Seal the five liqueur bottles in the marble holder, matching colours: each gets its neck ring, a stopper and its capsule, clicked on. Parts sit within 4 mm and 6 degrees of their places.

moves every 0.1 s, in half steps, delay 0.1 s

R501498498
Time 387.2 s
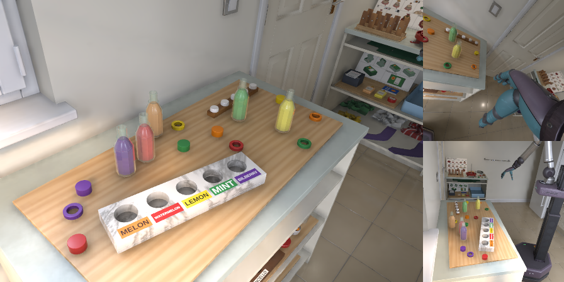C537 R652579450500600500458500591096t515488623i521606624m504606625r487607622l472604602e655459372

B504502504
B513507516
B525514531
B536521545
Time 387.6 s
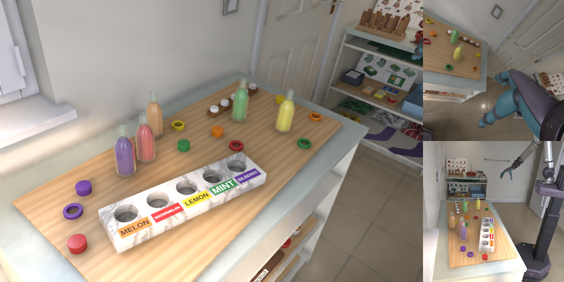C537 R646578451500600500455500589096t515488623i521606624m504606625r487607622l472604602e652459373

B545527555
B550530562
B551531565
B550531564
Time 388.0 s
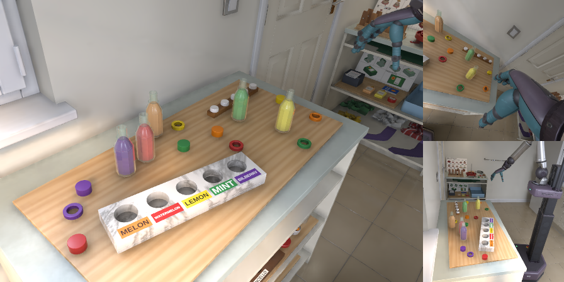C537 R606579458500600500440500580096t515488623i521606624m504606625r487607622l472604602e628459381

B546528558
B538523549
B528517537
B517510522
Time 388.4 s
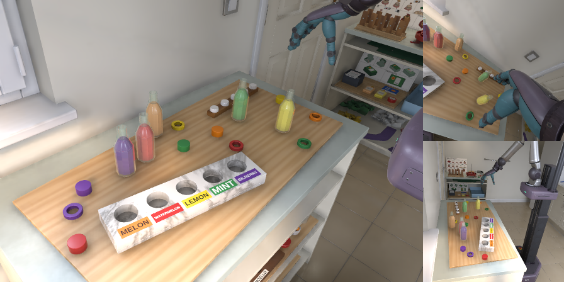C537 R564579456501600500427501568096t515488623i521606624m504606625r487607622l472604602e597459384

R509498499
hold
hold
hold
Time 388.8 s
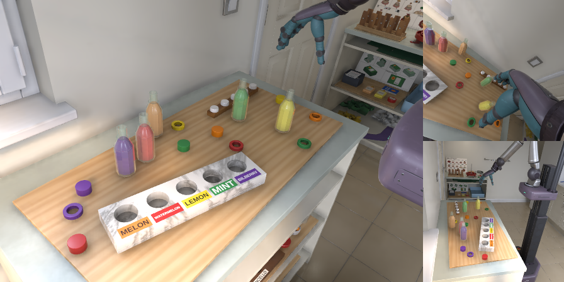C537 R563578455500600500426500568096t515488623i521606624m504606625r487607622l472604602e595459384

hold
hold
hold
hold
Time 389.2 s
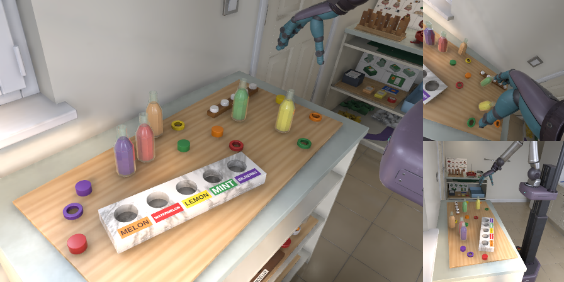C537 R562579455500600500426500568096t515488623i521606624m504606625r487607622l472604602e595459385

hold
R502504499
R502516499e500518500
R502534499e500536500
R502550499e498550501
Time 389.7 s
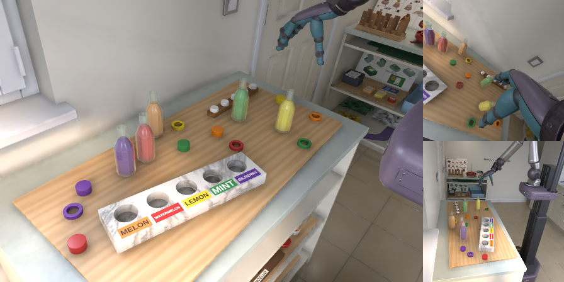C537 R562580455500600500426500567096t515488623i521606624m504606625r487607622l472604602e594461385

R502562499e495556507
R502564499e493556508
R503558498e498554504
R503550498e502552499
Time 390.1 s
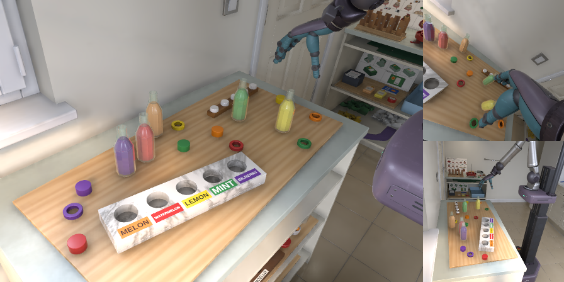C537 R562591455500600500426500568096t515488623i521606624m504606625r487607622l472604602e594471386

R503548498e502552499
R502548499e502552499
R502550499e500552500
R502548499e502552499
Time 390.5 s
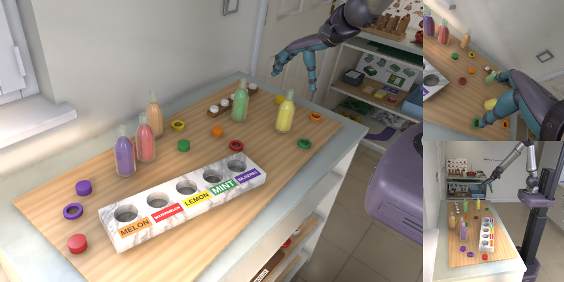C537 R562600455500600500426500567096t515488623i521606624m504606625r487607622l472604602e594480386

R502540499e505548493
R502526499e506536490
hold
hold
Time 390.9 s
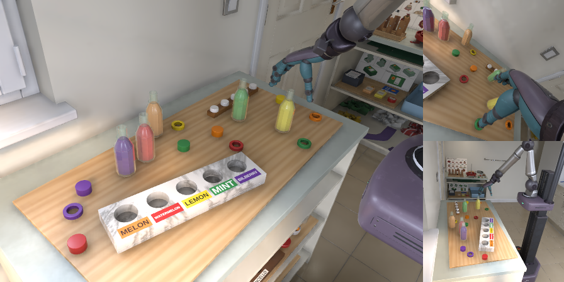C537 R562606455500600500426500568096t515488623i521606624m504606625r487607622l472604602e595486384

hold
hold
hold
Ri501500500r500487501l500497502
Ri502500500m501500500r500460494l502476507
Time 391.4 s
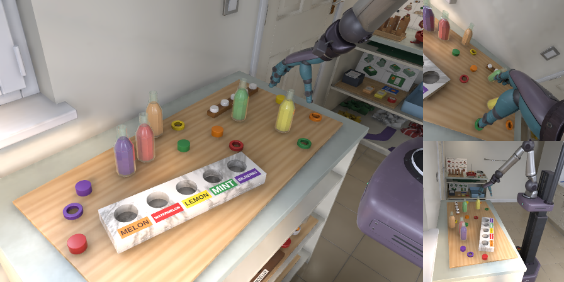C537 R562606455500600500426500568096t515488623i521606624m504606625r488604622l472604603e595487384

Ri502500500m502500500r502439468l506444494
Rm502500500r503449451l507439465
Rr503475457l504462454
Rl501490464
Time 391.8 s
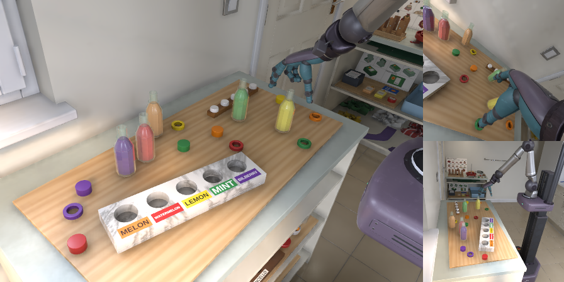C537 R562606455500600500426500568096t515488623i523606624m506606625r490540577l479538575e595487384

Rl500501488
R503498501t500502501i501497501m500498500r500501494l501501495
R506486506500502500500t500512501i501485501m500488500
R510470517500506500500
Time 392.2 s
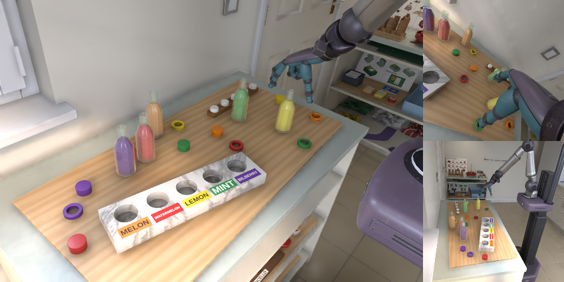C537 R562606456500600500426500568095t515492624i524600626m506603625r490540567l479539561e595486384

R512468530500510500500t500513501i500489500m500488500
R515480542500512500500t500512500i500490500m500488500
R519496549500514500500t500513500i500488500m500488500
R518502552500516500500t500511500i500489500m500488500
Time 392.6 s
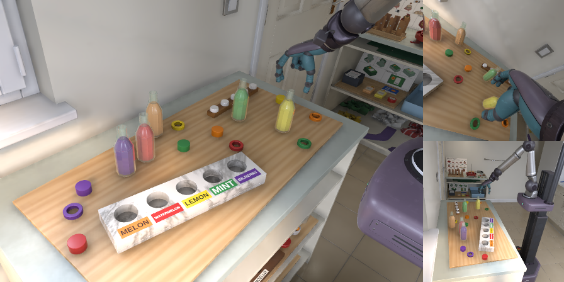C537 R564602462500600500431500572062t515508625i524583626m506586625r490540566l479539560e594487384

R518506547500514500500t500502500i499500500m500499500
R515508540500512500500t501521497i499491499m500490498r500500498l500500498
R514510533501510502500t500503500i500497500m500495500r500500499l500500499
R512512530501510502500t500502500
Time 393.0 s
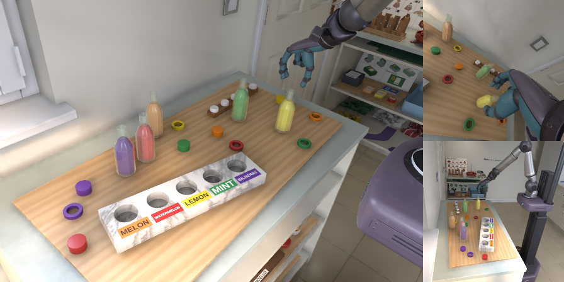C537 R567603470500600499437501577038t516523624i523575625m506576624r490540565l479539559e591489389

R514514538500512500500r500500501l500500501
R518518547500516500500
R519524549500516500500
R517528546500514500500
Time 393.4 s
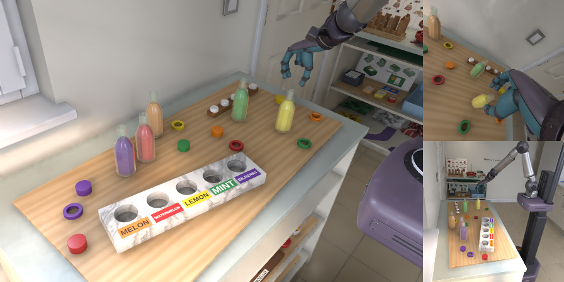C537 R569607477500600499443501582044t515518624i524576626m506576625r490540566l479539560e587492395

R514530538502512499500
R515532535502510499500
R511534528503508501500
R508536518501506502500
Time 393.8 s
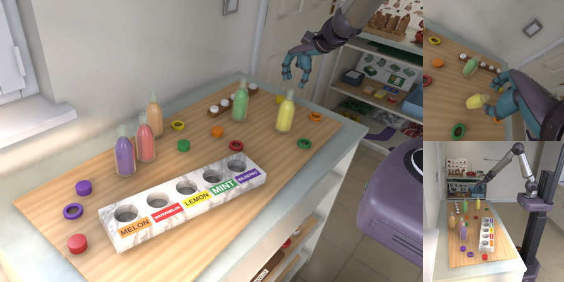C537 R572612484500600500449500586044t515518624i524576626m506576625r490540566l479539560e584496402

R505528509
hold
hold
hold
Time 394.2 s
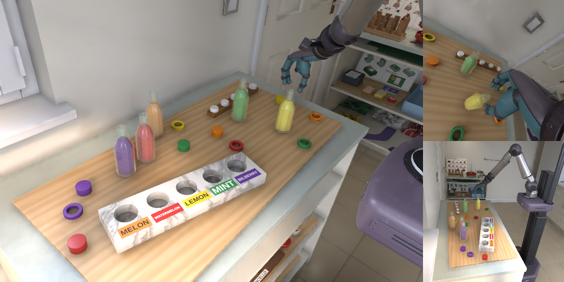C537 R572616485500600500450500587044t515518624i524576626m506576625r490540566l479539560e584498405

hold
hold
hold
R503498498
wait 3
R499510498t500503500i500497500m500497500
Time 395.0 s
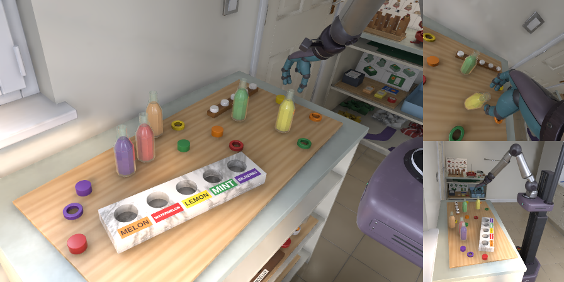C537 R572616485500600500450500587044t515518624i524576626m506576625r490540566l479539560e584498405

R498520497t500506500i500494500m500495500
R498532497m500495500
R501536497t500505500i500494500m500495500
R501532497t500504500i500494500m500495500
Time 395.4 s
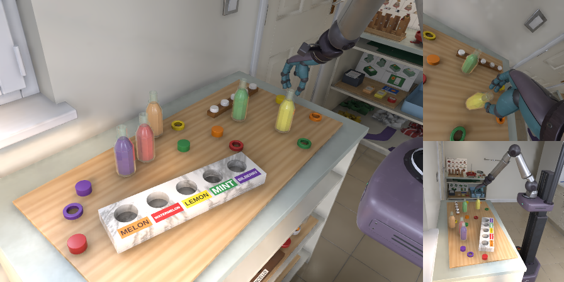C537 R572621484500600500450500587032t515523624i524570626m506571625r490540566l479539560e582500408

R501524497t500504500i500494500m500495500
Rt500504500i500494500m500495500
R502504499t499504500i500494500m500495500
Rt499505500i500499500m500495500
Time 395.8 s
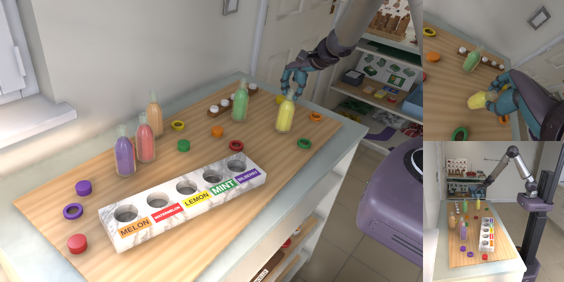C537 R572624484500600500450500587022t516527625i524564626m506565625r490540566l479539560e581502410

Rt500502500m500495500
Rt500500499m500497500
Rt501508498i499492498m500496498r500500499l500500499
Rt501514496i498488497m500495497r500500497l500500497
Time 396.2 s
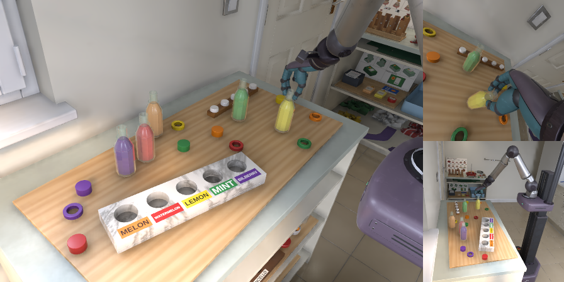C537 R572624484500600500450500587019t515529624i524563626m506561626r490540566l479539559e581502410

Rt501517496i498488497m500494497l501500497
Rm500496498r500500497
Rm500495498r500500497l501501498
R501492497l501500498
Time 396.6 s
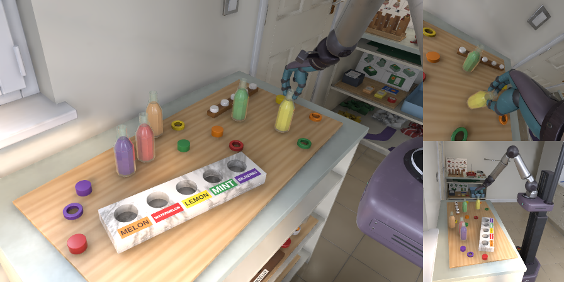C537 R572624484500600500450500587016t514531624i524563626m506560625r490540562l479539556e581502410

R501478497t503515495i498488496r500500497l500500498
R490462487500496500500r500500497l500500498
R475448468500492500500t503517494m500494497l500500498
R452444444500486500500t503519493i498486495m500493497r499501497l500501498
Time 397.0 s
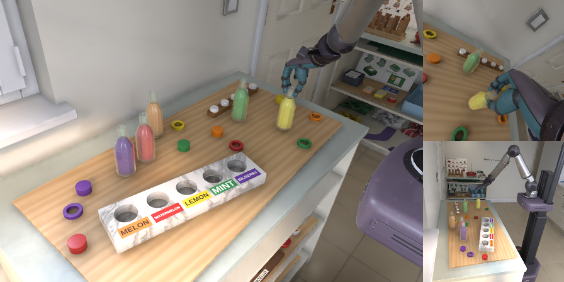C537 R571620484500600500449500586016t514530624i524562626m506560625r491540559l479540554e582500408

R431450419500480500500t503521493i497485495m500492497
R416460405500474500500l500501499
R410470397500472500500r500501499l500501499
R409476395500472500500t504521493
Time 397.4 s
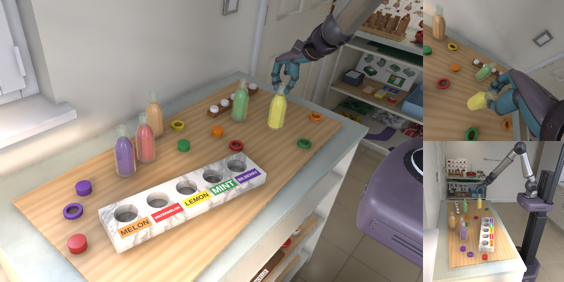C537 R557612468500600500437500578015t514531624i524562626m507560625r490541557l478541552e586492394

R408480394500472500500
R408482394500472500500r500501499l500501499
R407484392500472500500
R407484392500470500500
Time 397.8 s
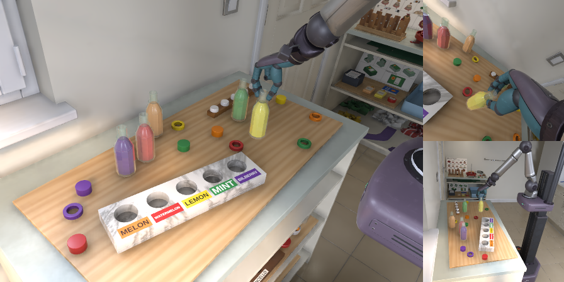C537 R540609450500600500425500566015t515531624i524562626m506559625r490542556l478542551e588489384

R409484393498470501500
R408484394498472501500
R408484394498472501500
R408484394500472500500
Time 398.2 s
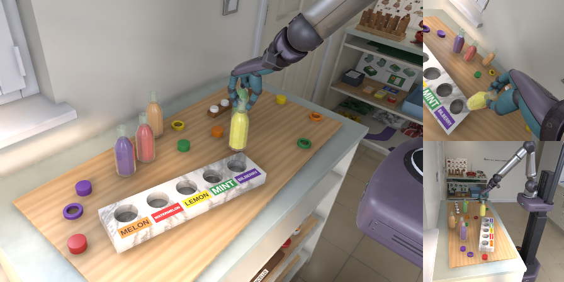C537 R524607432500600500415500553015t515531624i524562626m506559625r490542556l478542551e587488378

R408486394500472500500
R408490394500472500500
R408494394498470501500
R415504403498474501500
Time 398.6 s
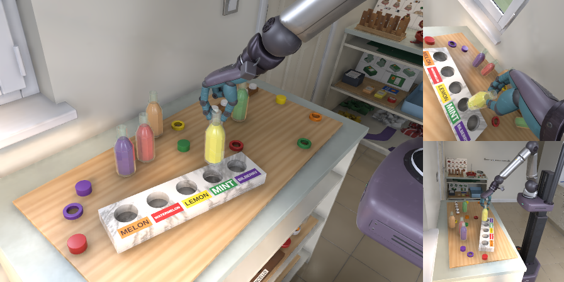C537 R507605414501600500407501537015t515531624i524562626m507559625r490542556l478542551e582489370

R429520416498476501500
R449532439501484502500e464518518
R470536464501490502500
R489528485
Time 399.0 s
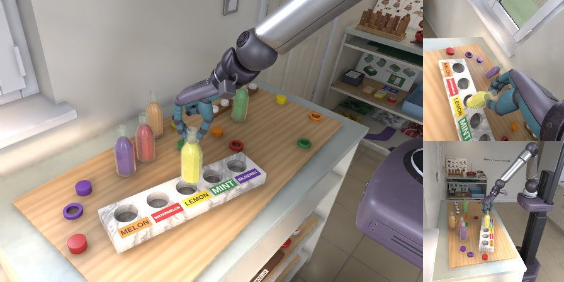C537 R496610402501600500404501527015t515531624i524562626m507559625r490542556l478542551e575492371

R500514496
hold
hold
hold
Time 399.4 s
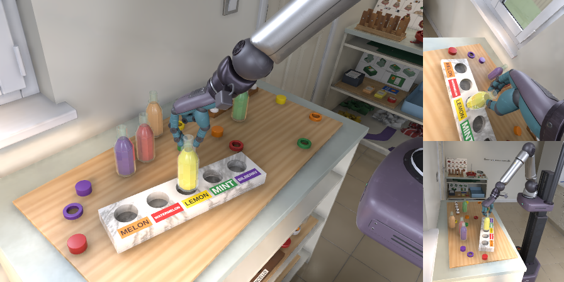C537 R496612401500600500403500526015t515531624i524562626m507559625r490542556l478542551e575492374

hold
hold
R504498502
hold
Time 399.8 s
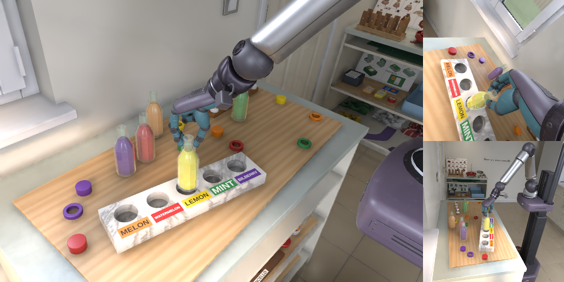C537 R496612401500600500403500526015t515531624i524562626m507559625r490542556l478542551e575492374

hold
R505498502
hold
hold
